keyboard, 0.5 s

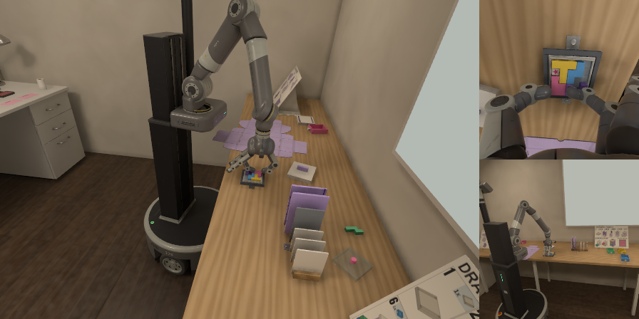R 118 625 941, 0 100 0, -99 0 11, 25, tips 0 -25 158, 30 124 158, 0 23 161, -30 122 159. Base. Camera 655, 3 52 86, 100 -6 0

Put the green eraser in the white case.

> d17 r36 w15 q11 z5 thumb 0 -2 0 middle 0 1 0 ring 0 1 -1
